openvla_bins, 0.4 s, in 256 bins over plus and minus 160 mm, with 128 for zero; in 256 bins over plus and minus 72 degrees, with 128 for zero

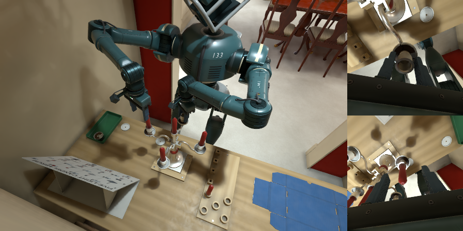R -143 -11 790, -2 64 77, -74 -53 42, 66. L 48 6 937, -4 67 74, -51 -65 57, 38. Base. Camera 961, 1 -64 -77

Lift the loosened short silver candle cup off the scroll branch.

128 128 128 128 128 128 154 128 128 128 126 177 182 49 128 128 128
